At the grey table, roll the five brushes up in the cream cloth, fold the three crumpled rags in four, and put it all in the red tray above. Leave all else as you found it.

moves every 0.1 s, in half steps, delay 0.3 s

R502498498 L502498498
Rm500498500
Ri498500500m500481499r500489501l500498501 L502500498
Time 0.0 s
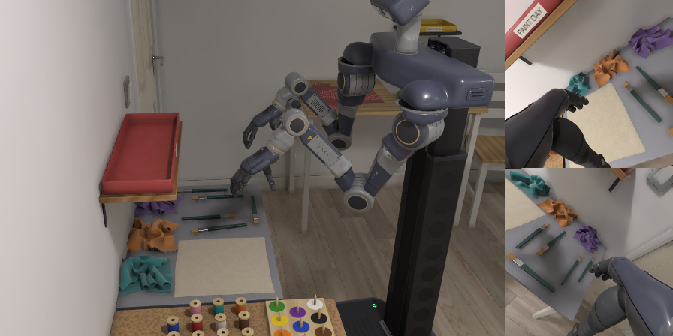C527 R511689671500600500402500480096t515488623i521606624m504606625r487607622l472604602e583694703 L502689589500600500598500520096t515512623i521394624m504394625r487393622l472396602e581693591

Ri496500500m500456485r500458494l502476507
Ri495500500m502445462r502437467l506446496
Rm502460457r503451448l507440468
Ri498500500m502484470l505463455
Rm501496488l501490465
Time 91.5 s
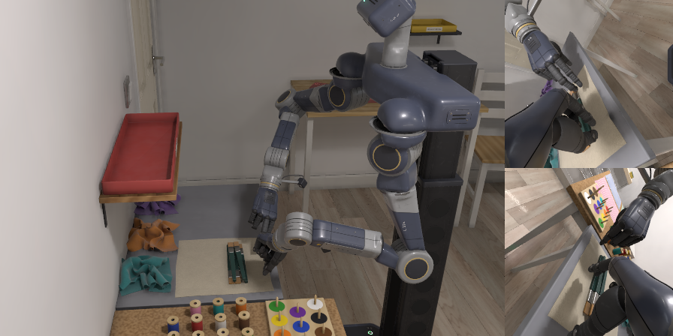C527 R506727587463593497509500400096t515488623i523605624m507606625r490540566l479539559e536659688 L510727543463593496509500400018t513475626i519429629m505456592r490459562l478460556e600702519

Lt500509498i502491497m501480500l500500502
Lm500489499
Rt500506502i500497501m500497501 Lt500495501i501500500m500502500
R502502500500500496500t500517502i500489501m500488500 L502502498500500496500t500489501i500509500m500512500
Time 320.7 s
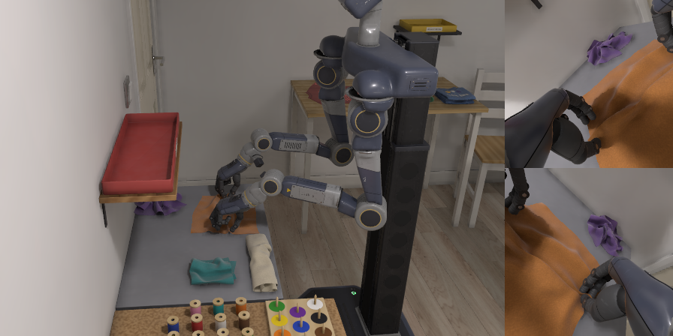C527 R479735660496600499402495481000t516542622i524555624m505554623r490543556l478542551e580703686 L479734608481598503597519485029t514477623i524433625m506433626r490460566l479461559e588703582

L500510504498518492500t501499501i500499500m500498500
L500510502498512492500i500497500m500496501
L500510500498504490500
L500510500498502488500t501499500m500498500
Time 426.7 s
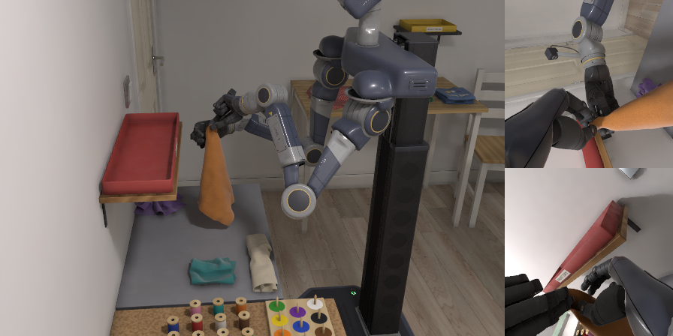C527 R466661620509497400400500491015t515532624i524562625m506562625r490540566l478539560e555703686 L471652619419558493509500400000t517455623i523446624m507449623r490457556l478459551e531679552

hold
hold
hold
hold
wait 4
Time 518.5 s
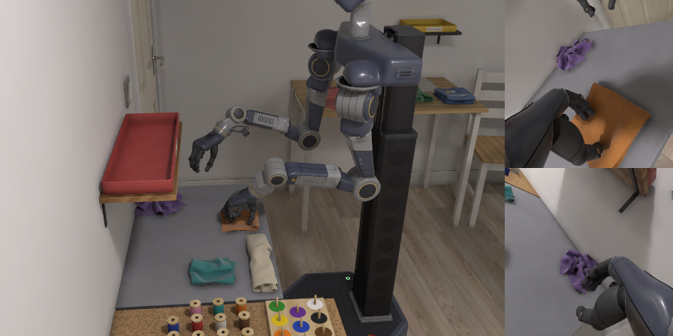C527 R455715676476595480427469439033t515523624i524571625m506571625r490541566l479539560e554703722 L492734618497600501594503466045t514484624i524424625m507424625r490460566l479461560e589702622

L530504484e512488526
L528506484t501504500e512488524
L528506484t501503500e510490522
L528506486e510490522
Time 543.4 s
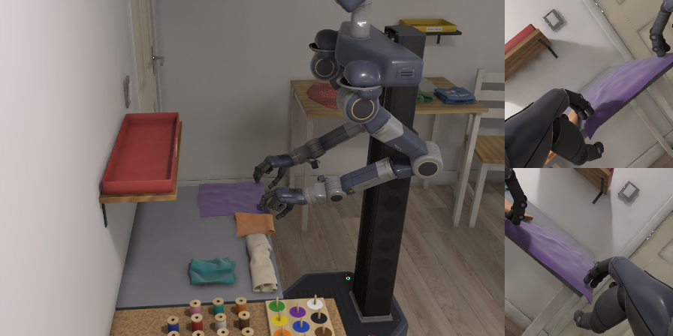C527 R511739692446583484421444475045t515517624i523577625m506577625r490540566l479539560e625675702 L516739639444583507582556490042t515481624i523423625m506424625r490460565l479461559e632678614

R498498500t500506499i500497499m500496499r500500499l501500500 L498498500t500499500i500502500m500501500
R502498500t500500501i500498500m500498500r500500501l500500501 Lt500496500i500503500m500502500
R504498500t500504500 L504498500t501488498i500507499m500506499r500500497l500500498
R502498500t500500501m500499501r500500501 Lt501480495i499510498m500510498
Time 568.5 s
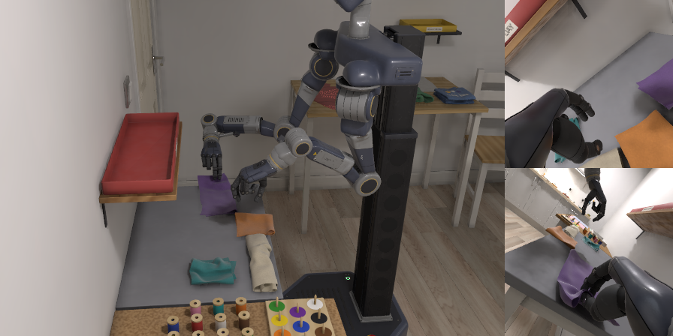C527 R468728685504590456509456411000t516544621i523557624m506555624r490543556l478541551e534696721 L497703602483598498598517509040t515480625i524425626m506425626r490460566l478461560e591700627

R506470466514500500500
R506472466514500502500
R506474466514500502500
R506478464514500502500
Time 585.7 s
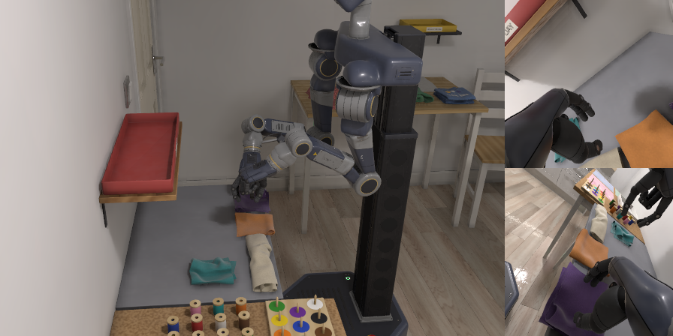C527 R503727655499600496493496400050t515514625i524579626m507579625r490541566l479539559e566704714 L497703601483598498598517509040t515480625i524425626m506425626r490460566l478461560e590700627

R498472540494530502500i500501500
R498474540494530502500
R498474540494530502500t500501499
R498474542496530502500i500499500m500499500
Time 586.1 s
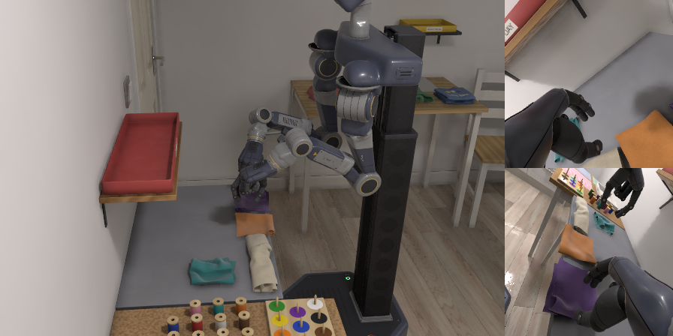C527 R502721663497600493471492405045t515517625i524577625m507577625r490541566l479539559e574703715 L497703601483598498598517509040t515480625i524425626m506425626r490460566l478461560e590700627

R500474546496532502500t500501500m499500500
R502476552496532504500t500505500i500498500m500498500l500500499
R504478558496530504500t500499500i499500500m500500501l500500501e542488478
R506480564496530504500t500504500i500497500m500498500l500500499e542486474
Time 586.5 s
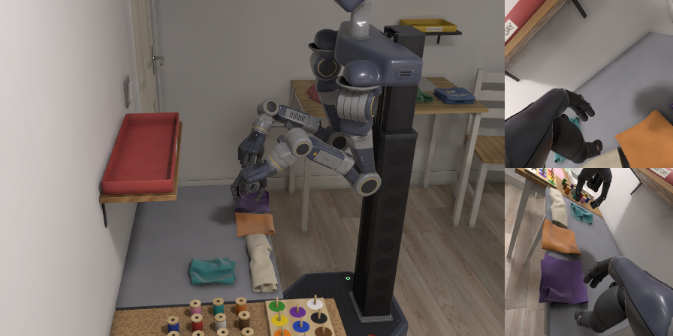C527 R501714673493599489448487416044t515518624i524577625m507577625r490541566l479539559e584702713 L497703601483599498598517509040t515480625i524425626m506425626r490460566l478461560e590700627

R506482566496532506500t500498500i500499500m500499500l500500501e540486474
R506482568498532506500t500499500e536486474
R506482568498532506500
R504482568496532506500
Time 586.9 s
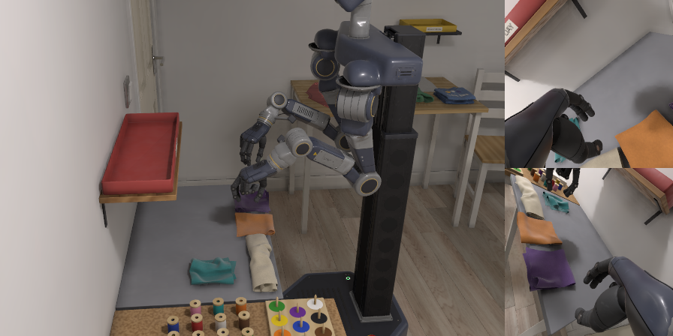C527 R502710687487598488429482431040t515520624i524575625m506575625r490541566l479539559e593699708 L497703601483599498598517509040t515480625i524425626m506425626r490460566l478461560e590700627

R504482568496532504500
R506482568496532504500t500501500i500499500m500499500
R506484562496528504500
R504490538498518504500
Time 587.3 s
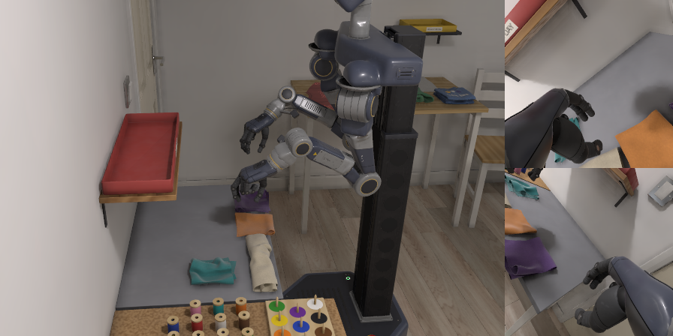C527 R502706700480597489417477449042t515519624i524575625m506575625r490541566l479539560e598696704 L497703601483598498598517509040t515480625i524425626m506425626r490460566l478461560e590700627

hold
R500500502502500500500
hold
hold
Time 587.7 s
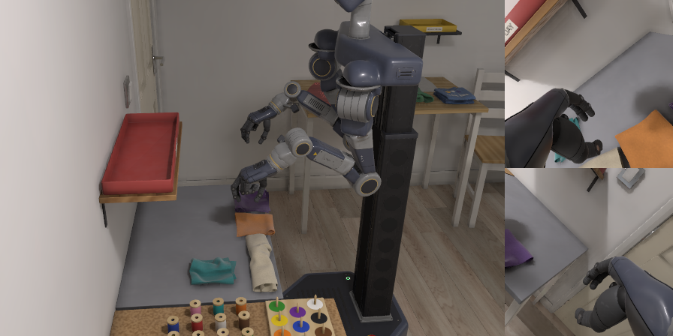C527 R502703712475596491409473467040t515519624i524574625m506574625r490541566l479539560e599695699 L497703602483598498598517509040t515480625i524425626m506425626r490460566l478461560e590700627

hold
hold
R502496500
R502490500e500492498 L502500500e504488514
R502484500e500482498 Le508474522
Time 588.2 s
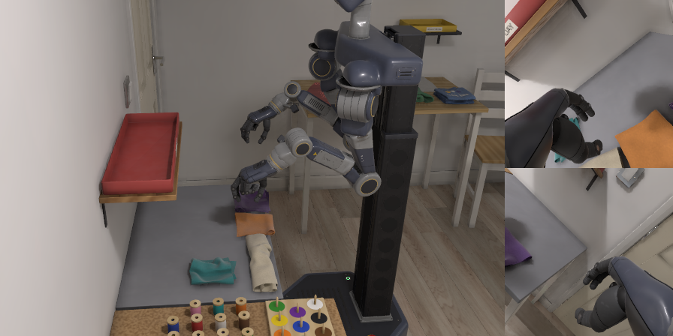C527 R502703712475597491409474467040t515519624i524574625m506574625r490541566l479539560e599695699 L497703601483598498598517509040t515480625i524425626m506425626r490460566l478461560e590700627

R502476500e502474500 Le514464526
R502470500e502470500 Le516458526
R502466500e500464500 Le516452526
R502464500e500462500 Le516450526
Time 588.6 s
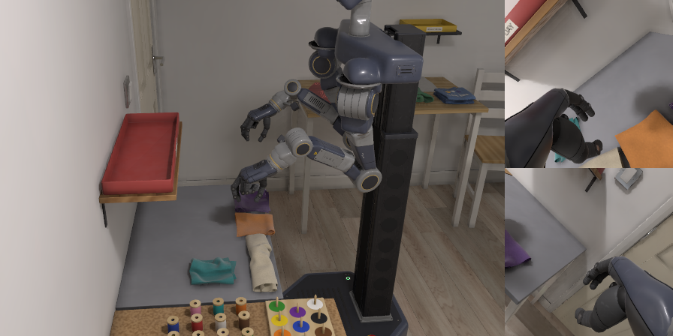C527 R502700712475597491409474466040t515519624i524574625m506574625r490541566l479539560e599693699 L497703601483599498598517509040t515480625i524425626m506425626r490460566l478461560e591697630

R502462500e500462500 Le514450522
R502464498e500462500 Le512452518
R502466500e500466500 Le510458514
R502472500e500472500 Le508464510
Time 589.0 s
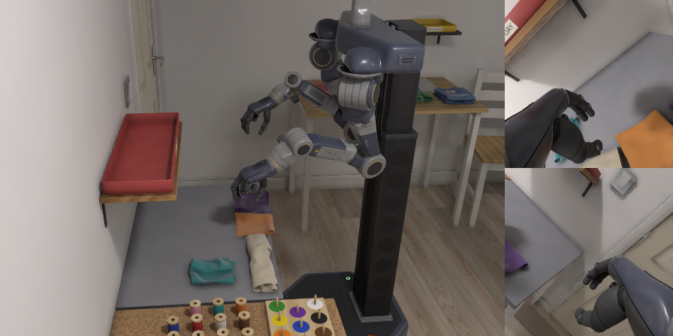C527 R502693712475597491409474466040t515519624i524574625m506574625r490541566l479539560e599686699 L497703602483599498598517509040t515480625i524425626m506425626r490460566l478461560e594688635

R500478500e500478500 Le504474508
R500486500e500486500
L500498500
hold
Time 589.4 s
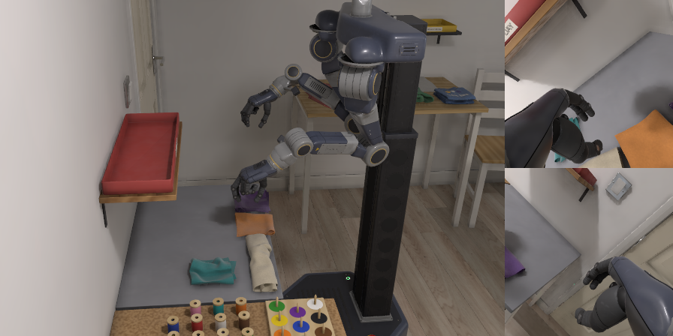C527 R502685712475597491409474467040t515519624i524574625m506574625r490541566l479539560e599678699 L497703602483599498598517509040t515480625i524425626m506425626r490460566l478461560e597677638

hold
hold
hold
Le504504490
Le512508476
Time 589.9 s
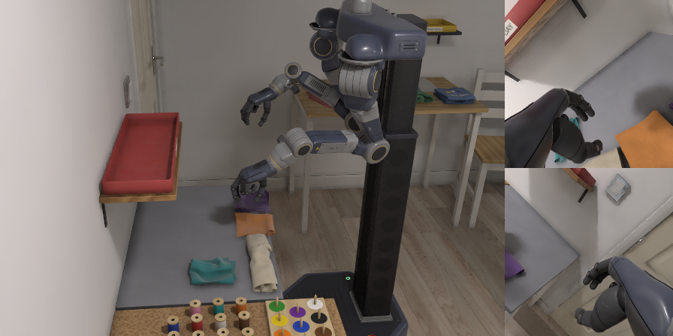C527 R502685712475597491409474466040t515519624i524574625m506574625r490541566l479539560e599677699 L497703602483598498598517509040t515480625i524425626m506425626r490460566l478461560e597676639

Le516508466
Le516508466
Le514508468
Le512506468
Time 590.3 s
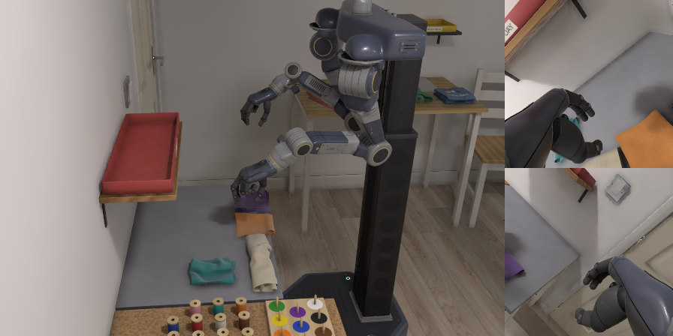C527 R502685712475597491409474466040t515519624i524574625m506574625r490541566l479539560e599677699 L497703602483598498598517509040t515480625i524425626m506425626r490460566l478461560e598677636

L502498500e512504468
L506504512500502504500e522496484
L514514534500506510500
L522520548500508512500
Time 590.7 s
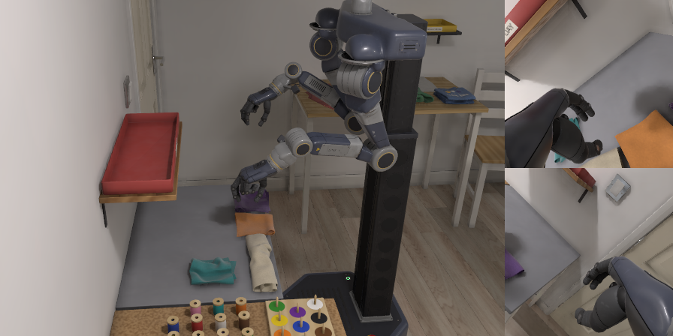C527 R502685712475597491409474466040t515519624i524574625m506574625r490541566l479539560e599677699 L497703602483598498598517509040t515480625i524425626m506425626r490460566l478461560e601678629

L524522554500508514500e560462510
L522522554500510514500
L522522552500510514500
R502500498 L522522552500508514500
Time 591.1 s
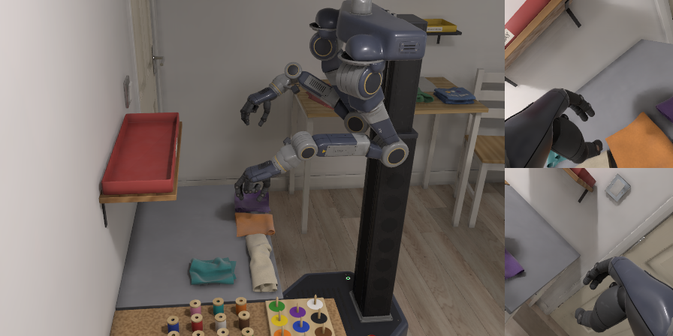C527 R502685712475597491409474466040t515519624i524574625m506574625r490541566l479539560e599677699 L500706609476597499597524505040t515480625i524425626m506425626r490460566l478461560e610675629

L522524554502506514500
L522524556502506512500i500501500m500501500
L522526556500504512500
L524526556500500512500t500499500
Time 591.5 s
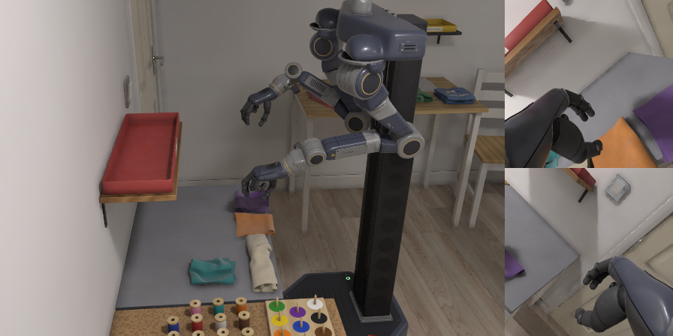C527 R503685712475597491409474466040t515519624i524574625m506574625r490541566l479539560e599677699 L505712623464593501593536498040t515480625i524425626m506425626r490460566l478461560e623665629

L524528556500498512500
L524528556500498512500i500501500m500501500
L524528556500498512500
L520520542502498510500
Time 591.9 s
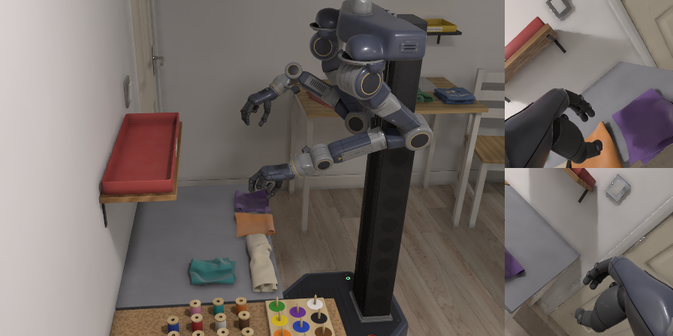C527 R503685712475597491409474466040t515519624i524574625m506574625r490541566l479539560e599677699 L509717634457590502590543497039t515480625i524426626m506426626r490460566l478461560e628661630

L510510518e502500494
Le500506486
hold
L502502504t500499500i500501500e500504488
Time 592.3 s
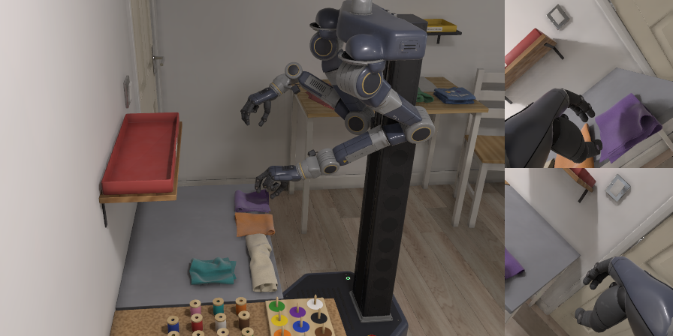C527 R503685712475597491409474467040t515519624i524574625m506574625r490541566l479539560e599677699 L513722644450587501587550499038t515480625i524427626m506427626r490460566l478461560e630656634

L510512522500500504500
L516522538500500508500t500498500i500502500m500502500
L514526538500498508500t500499500i500501500m500501500e494516484
L510526532500498506500m500501500
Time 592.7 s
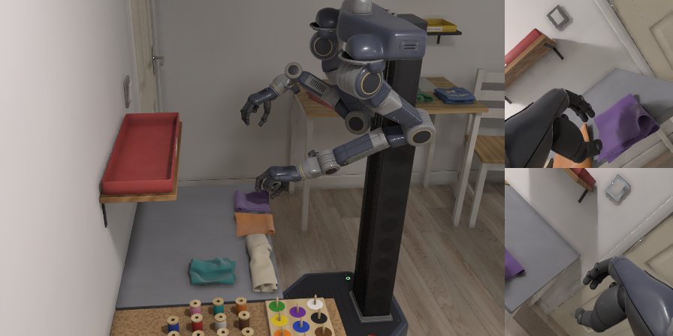C527 R503685712475597491409474466040t515519624i524574625m506574625r490541566l479539560e599677699 L514723646449586502586551499037t515479625i524428626m506427626r490460566l478461560e630658631

L508528526500500506500
L504526520
L502514512
L502504504
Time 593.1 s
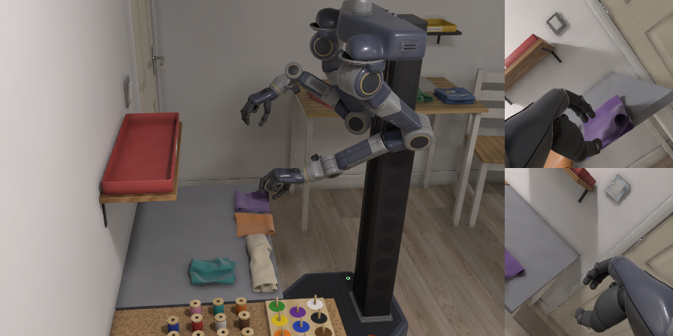C527 R503685712475597491409474466040t515519624i524574625m506574625r490541566l479539560e599677699 L516728653445584501584555499035t515478625i524429626m506428626r490460566l478461560e629660629

hold
hold
hold
hold
L498500498
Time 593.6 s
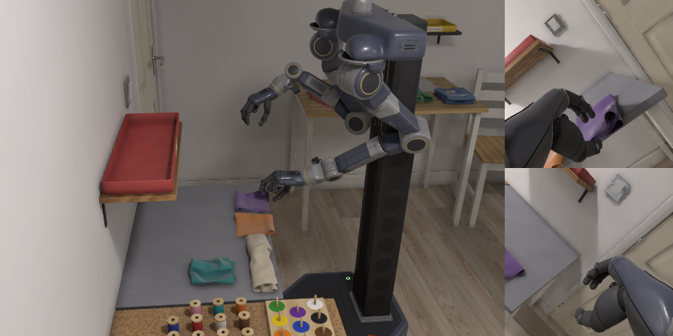C527 R503685712475597491409474467040t515519624i524574625m506574625r490541566l479539560e599677699 L516731655444583501583556499035t515478625i524429626m506429626r490460566l478461560e627662628

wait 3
L500506500
L498514500
L498518500
L500516498
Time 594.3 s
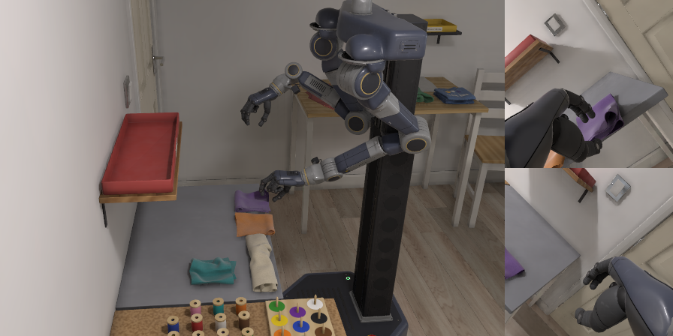C527 R503685712475597491409474467040t515519624i524574625m506574625r490541566l479539560e599677699 L516731655444583501583556499035t515478625i524429626m506428626r490460566l478461560e627662628

L500516498
L500516500t500498500i500501500m500501500
L498510500
L494504498
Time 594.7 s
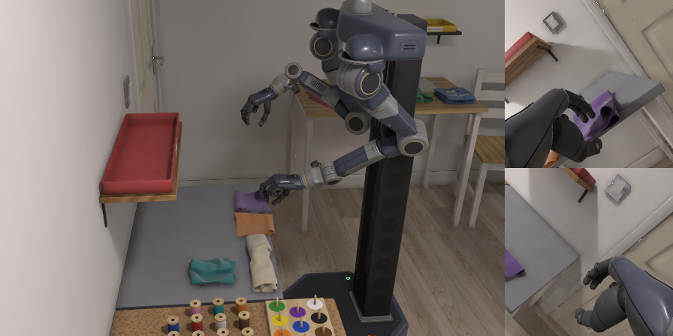C527 R503685712475597491409474467040t515519624i524574625m506574625r490541566l479539560e599677699 L515735655444583501583556499035t515478625i524429626m506429626r490460566l478461560e625664627

L492500498t500494499i500503499m500503499l501500499
L492500500t500497500i500503500m500503500l501500500
L492500500t500495499i500503499m500503499l500500499
L494502498t500499500i500502500m500503500l500499500
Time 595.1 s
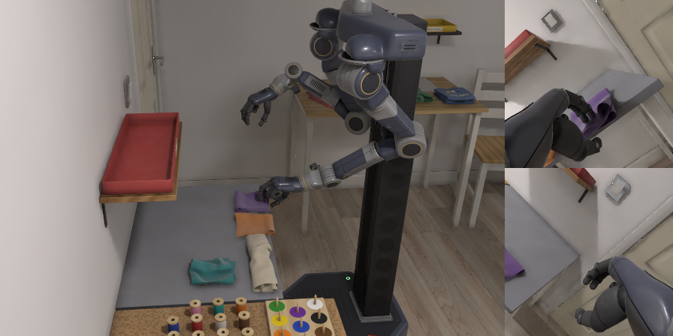C527 R503685712475597491409474466040t515519624i524574625m506574625r490541566l479539560e599677699 L514737655444583501583556499032t515476625i524430626m506430626r490460566l478461560e624666627

L496500498t500497500m500501500
Lt500492498i500503500m500504499r500500498l500500499
L500496500t501485496i499507499m500507498r500500497l500500497
Lt501485495i499508498m500508497r500500497l501500497
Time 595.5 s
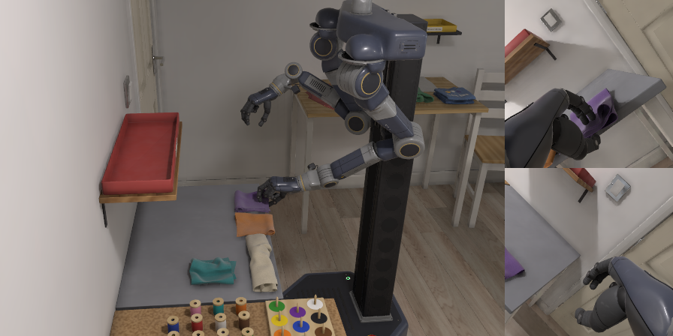C527 R503685712475597491409474467040t515519624i524574625m506574625r490541566l479539560e599677699 L513737655444583501583556499023t515472624i524433625m506434625r490460566l479461559e622666627

L502496500r500500497
Lt500494498i500505499m500504499r500500497l501499498
L502498498r500500497l500500498
Lt500494499r500500497l500500498
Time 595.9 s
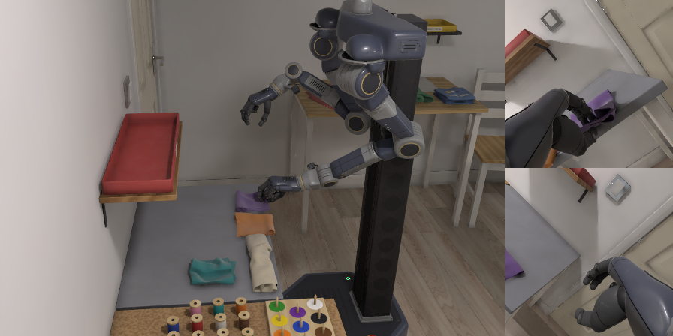C527 R503685712475597491409474467040t515519624i524574625m506574625r490541566l479539560e599677699 L513736655444583501583556499004t516459621i523439624m506440623r490460562l479461556e623666628

L500498500t501493498i499505499m499505499r500499497l500500498
L500498500l500499498
L502496500t501492497i499506498m500506498r500499498l500499498
Li499506498
